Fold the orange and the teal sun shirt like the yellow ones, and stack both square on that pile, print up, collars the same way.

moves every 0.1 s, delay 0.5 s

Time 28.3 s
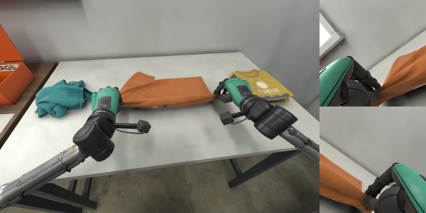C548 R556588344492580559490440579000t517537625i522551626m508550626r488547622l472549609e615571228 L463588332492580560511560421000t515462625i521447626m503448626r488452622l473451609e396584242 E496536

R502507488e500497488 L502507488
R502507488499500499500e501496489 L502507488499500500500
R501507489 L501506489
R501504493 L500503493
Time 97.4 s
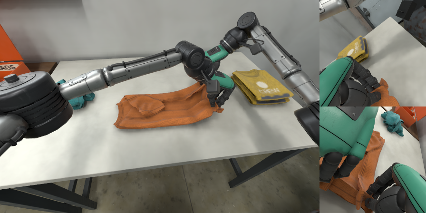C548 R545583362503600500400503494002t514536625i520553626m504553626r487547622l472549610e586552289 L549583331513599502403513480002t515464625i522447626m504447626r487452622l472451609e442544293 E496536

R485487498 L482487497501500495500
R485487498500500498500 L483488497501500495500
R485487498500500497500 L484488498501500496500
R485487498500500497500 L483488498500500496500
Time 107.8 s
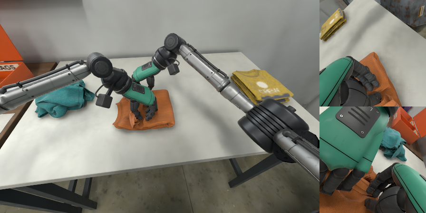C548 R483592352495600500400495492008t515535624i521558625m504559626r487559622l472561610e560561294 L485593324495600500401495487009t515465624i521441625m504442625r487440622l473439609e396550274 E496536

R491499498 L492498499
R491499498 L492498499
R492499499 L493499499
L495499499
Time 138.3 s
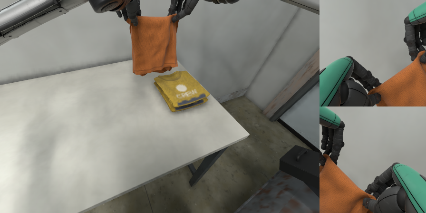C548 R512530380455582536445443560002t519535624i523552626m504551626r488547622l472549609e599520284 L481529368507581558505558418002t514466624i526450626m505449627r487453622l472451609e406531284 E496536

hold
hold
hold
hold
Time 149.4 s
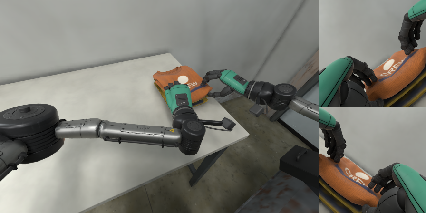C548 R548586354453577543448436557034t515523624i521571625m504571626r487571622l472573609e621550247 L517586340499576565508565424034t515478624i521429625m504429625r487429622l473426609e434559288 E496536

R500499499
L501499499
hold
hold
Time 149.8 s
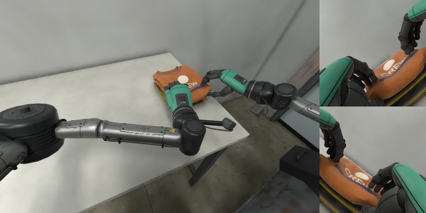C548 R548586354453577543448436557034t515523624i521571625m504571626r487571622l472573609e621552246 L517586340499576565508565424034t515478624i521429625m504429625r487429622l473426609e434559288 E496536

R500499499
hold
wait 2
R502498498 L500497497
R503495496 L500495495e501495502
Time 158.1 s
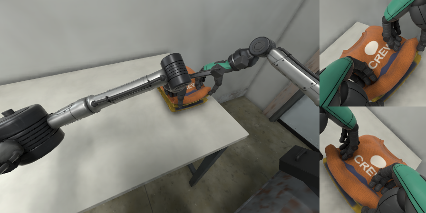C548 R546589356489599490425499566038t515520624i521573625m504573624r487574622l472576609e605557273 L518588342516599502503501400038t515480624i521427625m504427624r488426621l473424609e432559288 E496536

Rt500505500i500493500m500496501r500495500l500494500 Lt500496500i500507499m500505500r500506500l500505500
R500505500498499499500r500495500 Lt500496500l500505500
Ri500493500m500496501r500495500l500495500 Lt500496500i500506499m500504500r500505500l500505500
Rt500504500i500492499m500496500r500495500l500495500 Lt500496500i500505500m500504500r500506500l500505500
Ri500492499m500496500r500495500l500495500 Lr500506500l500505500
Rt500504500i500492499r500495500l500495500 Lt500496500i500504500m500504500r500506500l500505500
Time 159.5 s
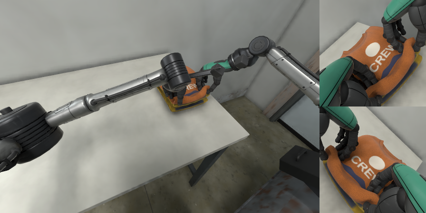C548 R546588356489599489425499566020t515529624i521561626m504568624r487560622l472561609e605557273 L518588342516599502503502400019t515470624i521437626m504434625r487439622l472439609e432559288 E496536

Rt500506500l500495500 Lt500494500r500505500l500505500
Rt500507500l500495500 Lt500493500m500499501r501505500l500504500
Rt500508499i499498499 Lt499492499
Rt500510499 Lt499491499
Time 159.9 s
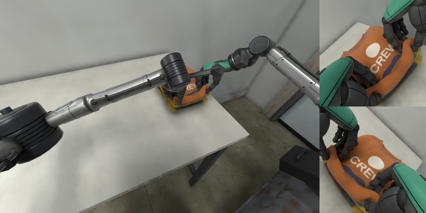C548 R546588356489599489425499566016t515533625i522561626m504568625r487553622l472556609e605557273 L518588342516599502503501400014t515467625i521441627m504435625r487446621l472445609e432559288 E496536

Lt500493499i499504499r500497500l500498500
Rt501510496i500494498m500499500r500512500l500512500 Lt501488496i499509498m500502500r500491500l500491500
Rt502518493i500487497m500495499r500511500 Lt501481492i499513496m500505499r500492500
Rt502524490i499484496m500493499r500508500l501509500 Lt502477489i499516494m500506498l500494500
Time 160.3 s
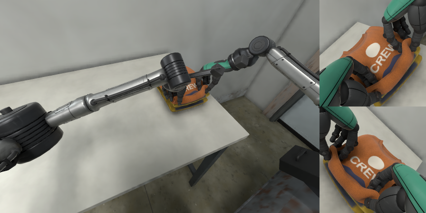C548 R546588356489599489425499566013t515537626i522562626m504568625r487548621l472550609e605557273 L518588342516599502503501400011t516463626i522439626m504434625r487452622l472450609e432559288 E496536

Lt502478490
Lt502479491
Li499516495
hold
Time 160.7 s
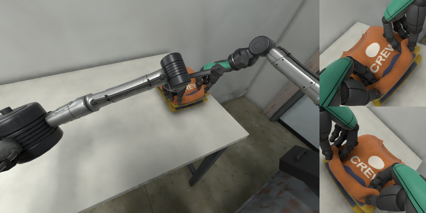C548 R546588356489599489425499566009t515542625i521563626m504569625r487552621l472554609e605557273 L518588342516599502503501400008t515459625i521439627m504434625r488448622l472446609e432559288 E496536

Ri500485495
hold
R502505500
R502503500500500500500 L501502499500499501500
R502500500501500500500 L501500500501498502500
R503498500502500501500 L501498500501497502500
R503495500502501501500 L500495500502497502500
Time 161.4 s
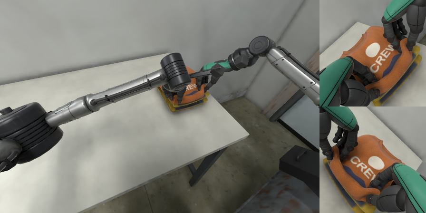C548 R546588356489599489425499566005t515544625i522562626m504566625r487557621l473559609e605557273 L518588342516599502504501400006t515458624i521439627m504436624r488445622l472442609e432559288 E496536

R501493502503501502500 L498492502503498501500
R499491504504501503500 L497491505504499501500
R498490505504501504500 L497490506505500501500
R498490506504501504500 L497491506505500501500
R498490506504501503500e502497500 L496491506505500501500
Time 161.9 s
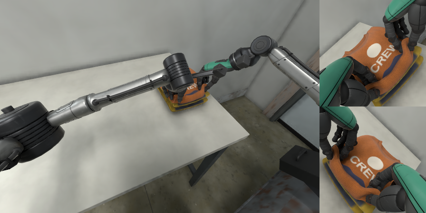C548 R546587356488599491425497566005t515544625i522562627m504566625r487557621l473559609e606557271 L518587341514599504507503400005t515458624i521439627m504436624r488444622l472442609e433558288 E496536

R498491506504501503500 L496491506505500501500
R498491506504501504500 L497490506505500501500
R498492505503501504500 L497491505505500501500
R499494503502501502500 L498495503
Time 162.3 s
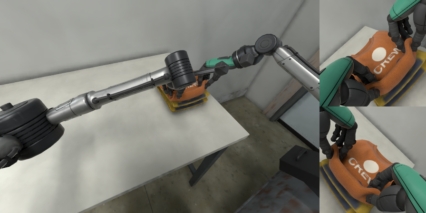C548 R546584358483599497426489567005t515544625i522562627m504566625r487557621l473559609e606557271 L517583344512599511508510401005t515458624i521439627m504436624r488444622l472442609e433556289 E496536

L499499501501500500500
L500500500
hold
hold
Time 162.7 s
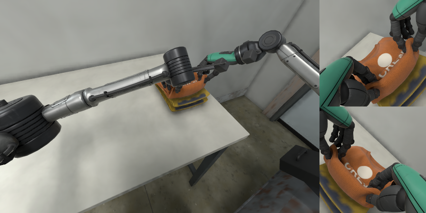C548 R545579361478598503428482567005t515544625i522562627m504566625r487557621l473559609e607556270 L515579347510598518508518402005t515458624i521439627m504436624r488444622l472442609e432555289 E496536

hold
R500501500
L500501500
R499501500
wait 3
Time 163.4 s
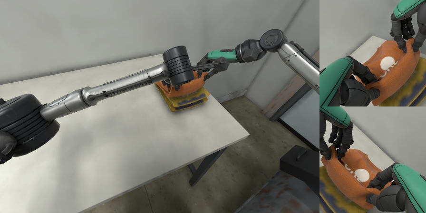C548 R545578362477597504429480567005t515544625i522562627m504566625r487557621l473559609e607556270 L515578347510597520508519402005t515458624i521439627m504436624r488444622l472442609e431555289 E496536

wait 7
R498493504502500501500 L498493504502500500500
R496487508503501503500 L495487508504500501500
R495485510504501503500 L494485511505500501500
R495485510504501503500 L494485511505500501500
R495484511504501504500 L494485510505500501500e495491502
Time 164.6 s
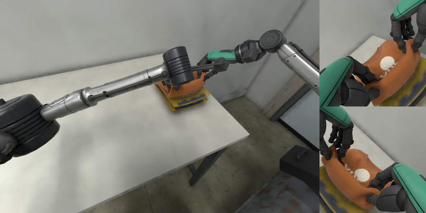C548 R544579362477597504429480567005t515544625i522562627m504566625r487557621l473559609e607556270 L515579347510597520508519402005t515458624i521439627m504436624r488444622l472442609e431555289 E496536

R496485511504501504500 L494485510505500500500e495491501
R496485510504501503500 L495485511505500500500e496492501
R495485510504501503500 L495485511506500501500
R495486510504501503500 L495486510506500501500
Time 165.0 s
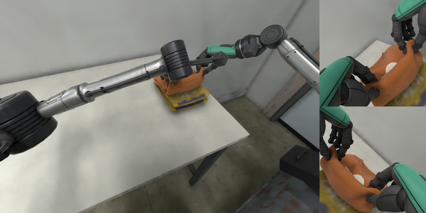C548 R542573366473596510430474567005t515544625i522562627m504566625r487557621l473559609e605556273 L513573352509596526508526404005t515457624i521439627m504436624r488444622l472442609e430552290 E496536

R495485510504501503500 L494485510505500500500
R495485510504501503500 L494485510505500500500
R495485510504501503500 L494485510505500501500
R495486511503501503500 L495486511504500501500
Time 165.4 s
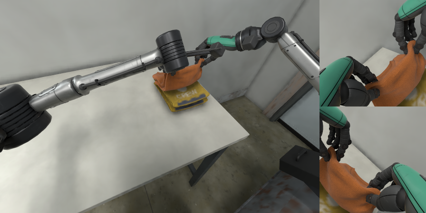C548 R540567371469594515433467566005t515544625i522562627m504566625r487557621l473559609e603556275 L510567357508594534507533406005t515457624i521439627m504436624r488444622l472442609e429549290 E496536

R495487512503500503500 L495487512503500501500
R494487512503500502500 L494488512503500500500
R494488512502500502500 L494488512503500500500
R494487512502501502500 L494487512504500500500
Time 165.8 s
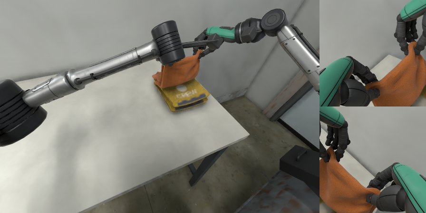C548 R538560376465591521435460565005t515544625i522562627m504566625r487557621l473559609e600555278 L508560362507591541507540409005t515457624i522438627m504436625r488444622l472442609e428547290 E496536

R495487512503501502500 L495487512504500501500
R495487511503501502500 L494487512503500501500
R495488512503500502500 L494487511503500500500e499491501
R494488512503500502500 L494488512503500500500
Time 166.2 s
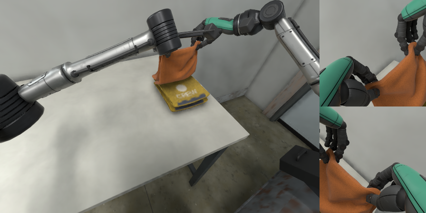C548 R535555381462589524437456564005t515545625i522562627m504566625r487557621l473559609e596554282 L505555367507589544507544411005t515457624i522438627m504436625r488444622l472442609e427544291 E496536

R494488512 L494488512503500501500
R494488512502501501500 L495488512503500501500
R495487512503501502500 L495487512504500500500
R495487512503501502500 L494487512504500500500
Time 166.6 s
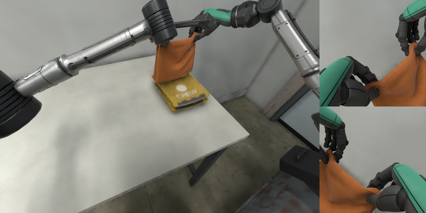C548 R533549387459587528439451562004t515545624i522562627m504566625r487557621l473559609e591552286 L503549373506587549507548413005t515457624i522438627m504436625r488444622l472442609e427542291 E496536

R494487511503500502500 L494487511503500501500
R495487510502500502500 L494487510502500500500
R496487510 L496487509502500500500
R496487509502500501500 L496487509502500500500
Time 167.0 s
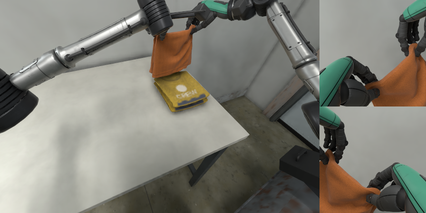C548 R531544392457585531440448561004t515545624i522562627m504566625r487557621l473559609e586549290 L500544379505585553506552415005t515457624i522438627m504436625r488444622l472442609e427540292 E496536

R496487509502500501500 L496487509502500500500
R496488509501501501500 L495487509502500500500
R496488508501501501500 L496488508502500500500
R497492504 L498493504
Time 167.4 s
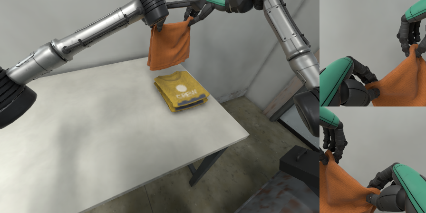C548 R528539397455583533442445560004t515545624i522562627m504566625r487557621l473559609e581545293 L498539383505583555506555417005t515457624i522438627m504436625r488444622l472442609e428537292 E496536

L499497501
R500499500501500500500
hold
hold
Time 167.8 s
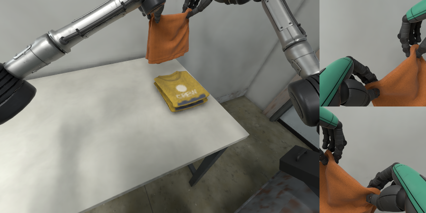C548 R527534401454582535443443559004t515545624i522562627m504566625r487557621l473559609e577541296 L496534388505582557506557418005t515457624i522438627m504436625r488444622l472442609e429535292 E496536

hold
hold
hold
R501499499
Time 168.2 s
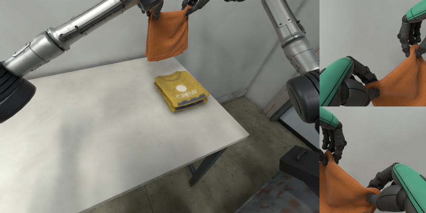C548 R526533402454582535443442559004t515545624i522562627m504566625r487557621l473559609e576540296 L496533388505582558506557418005t515457624i522438627m504436625r488444622l472442609e429535292 E496536

hold
hold
R500499500
hold
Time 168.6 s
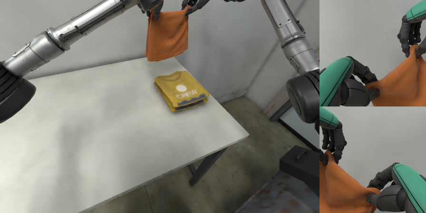C548 R526533402454581535443442559004t515545624i522562627m504566625r487557621l473559609e576540296 L496533388505582558506557418005t515457624i522438627m504436625r488444622l472442609e429535292 E496536

hold
hold
hold
hold
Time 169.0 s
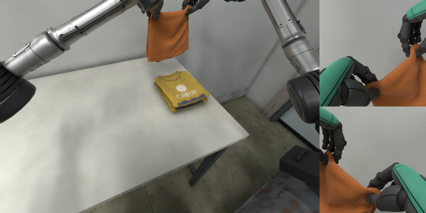C548 R526533402454582535443442559004t515545624i522562627m504566625r487557621l473559609e576540296 L496533388505582558506557418005t515457624i522438627m504436625r488444622l472442609e429535292 E496536

hold
hold
hold
hold
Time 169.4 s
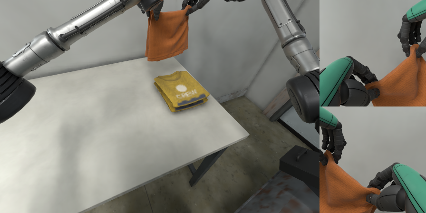C548 R526533402454581535443442559004t515545624i522562627m504566625r487557621l473559609e576540296 L496533388505582558506557418005t515457624i522438627m504436625r488444622l472442609e429535292 E496536

hold
hold
R500502501 L499502500
R499506502 L499506501
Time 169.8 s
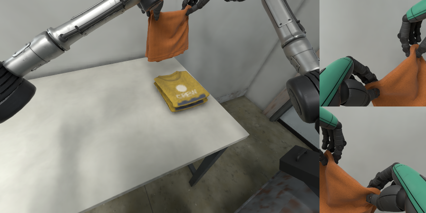C548 R526533402454581535443442559004t515545624i522562627m504566625r487557621l473559609e576540296 L496533388505582558506557418005t515457624i522438627m504436625r488444622l472442609e429535292 E496536

R499508502 L498508502e497500500
R499507502499500500500 L498507502
R499507502 L498506501
R500507502 L498506501
R501508500 L499507499
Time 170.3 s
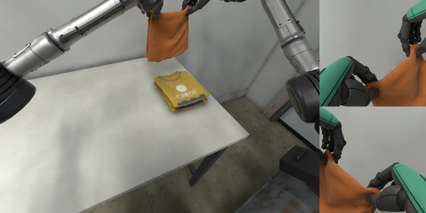C548 R526534402454582535443442559004t515545624i522562627m504566625r487557621l473559609e576540296 L496534388505582558506557418005t515457624i522438627m504436625r488444622l472442609e429536292 E496536

R501508498 L500508498
R501508497 L501509497
R502507497 L501508496
R502507496 L501508496
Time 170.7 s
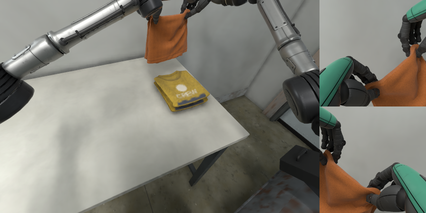C548 R526537403454582534443443559004t515545624i522562627m504566625r487557621l473559609e575541296 L495537389505582558506557418005t515457624i522438627m504436625r488444622l472442609e428536292 E496536

R501507496e506504497 L501507497
R501504498e504501498 L501505498
R501501499500499501500e501500499
hold
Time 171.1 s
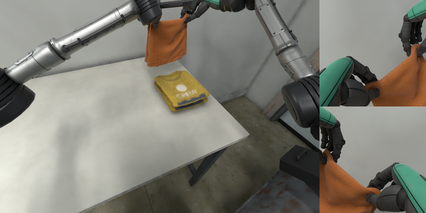C548 R526541402454582535443443559004t515545624i522562627m504566625r487557621l473559609e576544295 L495541388505582558506557418005t515457624i522438627m504436625r488444622l472442609e427538292 E496536

R500500500500500500500
hold
hold
L500498499
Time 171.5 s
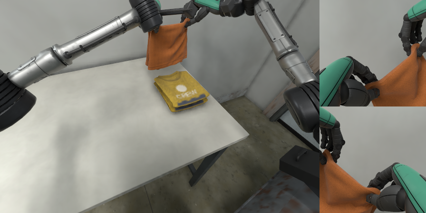C548 R527543402454582534443443559004t515545624i522562627m504566625r487557621l473559609e578546295 L496544387505582558506557418005t515457624i522438627m504436625r488444622l472442609e426539291 E496536

hold
hold
hold
hold
hold
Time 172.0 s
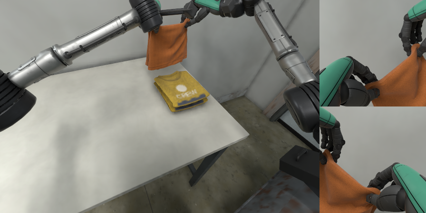C548 R527543402454582534443443559004t515545624i522562627m504566625r487557621l473559609e578545295 L496544387505582558506557418005t515457624i522438627m504436625r488444622l472442609e426539291 E496536

hold
hold
hold
R501504498 L500504498
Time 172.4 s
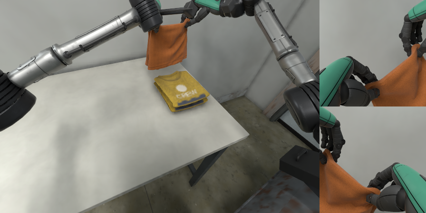C548 R527543402454582534443443559004t515545624i522562627m504566625r487557621l473559609e578545295 L496543387505582558506557418005t515457624i522438627m504436625r488444622l472442609e426539291 E496536

R501508496 L501508496
R502510495 L502511496
R502510495 L502511496
R502511495 L501511495
R502510495 L501510495
R502510495501500500500 L501510496500500501500
R503511495 L502511495
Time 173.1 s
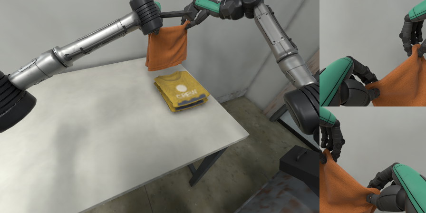C548 R527546401454582534443443559004t515545624i522562627m504566625r487557621l473559609e579548293 L496546386505582558506557418005t515457624i522438627m504436625r488444622l472442609e426541291 E496536

R504511493 L504511492500499500500
R505510489501500501500 L505511490501499500500
R505510488501501501500 L505511488e498504499
R506511488501501501500 L505511488502500501500
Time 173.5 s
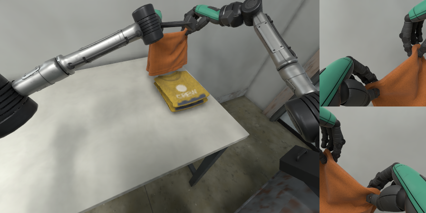C548 R528551399454582535443443559004t515545624i522562627m504566625r487557621l473559609e582552291 L497551384504581558506558418005t515457624i522438627m504436625r488444622l472442609e425544291 E496536

R505511488 L505510488502499501500
R505511488501500501500 L505511488
R505510488502500501500 L506511488501499500500
R506511488 L505512488
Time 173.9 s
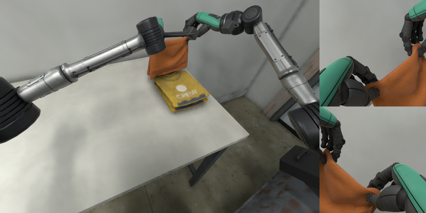C548 R530556395453581536443442558004t515545624i522562627m504566625r487557621l473559609e586557287 L498556381504581558506558419005t515457624i522438627m504436625r488444622l472442609e425546290 E496536

R506511488501501500500 L505511488501500501500
R505511488501501501500e513506486 L505511488501500501500
R505511488 L505511488502499501500
R506511488501500501500 L505511488
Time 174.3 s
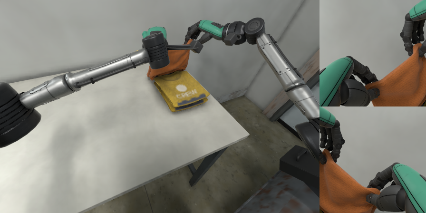C548 R532561390453580538445440558004t515545624i522562627m504566625r487557621l473559609e591562282 L500560376502580560507560420005t515457624i522438627m504436625r488444622l472442609e425549289 E496536

R506511488 L506511488501500500500
R505511488501501501500 L506511488501500500500e501504499
R505510488 L505511488501499501500
R505511488501500500500 L505510488502499501500
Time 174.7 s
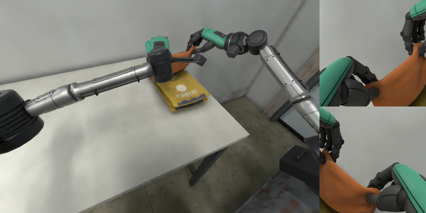C548 R534565385453579540446438557004t515545624i522562627m504566625r487557621l473559609e596565276 L503565371501579561507561421005t515457624i522438627m504436625r488444622l472442609e425553288 E496536

R505511488502500501500 L505511488
R506511488 L505511488501499500500
R506511488501501501500 L505511488501499500500
R505511488 L506512488501500501500
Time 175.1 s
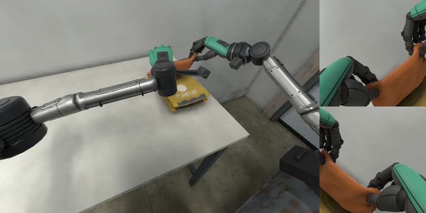C548 R537570380452577542447437557004t515545624i522562627m504566625r487557621l473559609e600568270 L505570366500578563507563423005t515457624i522438627m504436625r488444622l472442609e426555288 E496536

R505511488501500500500 L505511488502499501500
R505510488501500501500 L505510488
R505511488501500501500 L505511488501500500500
R506510489501501501500 L505511488501500501500e504504499
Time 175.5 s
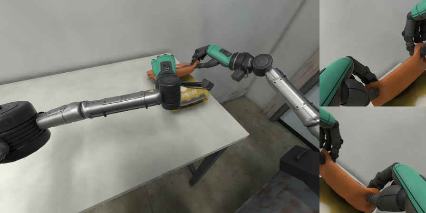C548 R539575375452576543448435556004t515545624i522562627m504566625r487557621l473559609e603571263 L507575361499576565508564424005t515457624i522438627m504436625r488444622l472442609e427558287 E496536

R505508490 L505508489e504502500
R504505490501500500500 L504504491501500500500e503502500
R504503491 L504503491
R504503492 L503503491
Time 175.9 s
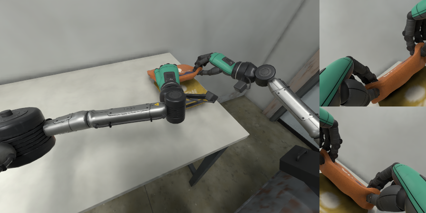C548 R541580370451575545449434555004t515545624i522562627m504566625r487557621l473559609e605573257 L509580356498575566508566425005t515456624i522438627m504435625r488444622l472442609e429562286 E496536

R504503492 L503503491
R504502491 L504503491501500500500
R504503491500500501500 L504503491
R504503492 L504502491
